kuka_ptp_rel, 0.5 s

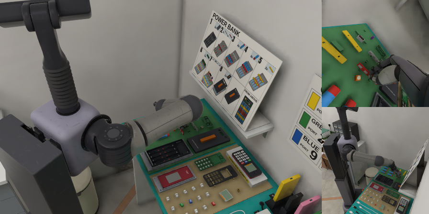R joints 91 20 50 88 50 62 -60, 550 -75 31, 0 0 -100, 88 -48 0, 0, tips 13 33 104, 19 43 106, 5 43 104, -8 34 52. Torso joints 838. Base. Camera -285 -596 1052, 59 45 -67, 61 -79 0

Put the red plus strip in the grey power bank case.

PTP_REL {A1 5.20, A2 8.30, A3 -3.28, A4 26.95, A5 -9.17, A6 13.35, A7 14.58}
SET_ring({ring_x 0.0, ring_y 1.1, ring_z -3.3})
SET_torso({t1 -1.2})
